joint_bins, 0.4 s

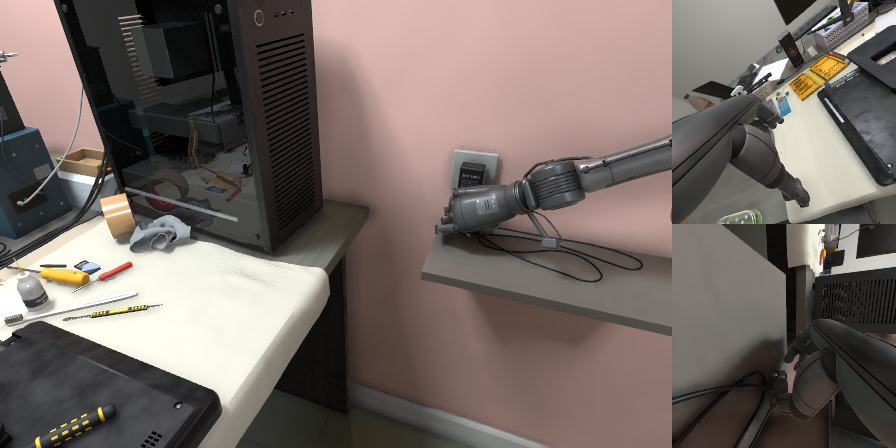R joints -40 51 108 -12 -21 11, 293 -677 9, 27 -66 -70, 91 42 -4, 15, tips 20 32 128, 21 79 130, 7 52 89, -12 48 79, -26 47 71. L joints 30 48 97 44 -86 13, 688 495 266, 0 0 -100, -100 0 0, 114, tips 18 13 147, 25 -124 148, 5 -124 149, -15 -125 145, -33 -123 122. Torso joints 856. Camera 277 158 522, 30 -80 -52, -94 -33 -3

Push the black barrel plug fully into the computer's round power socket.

131 129 122 131 132 126 35 128 128 128 128 128 128 128 128 128 128 128 128 128 128 128 128 128 128 128 128 128 255 128 128 128 128 128 128 128 128 128 128 128 128 128 128 128 128
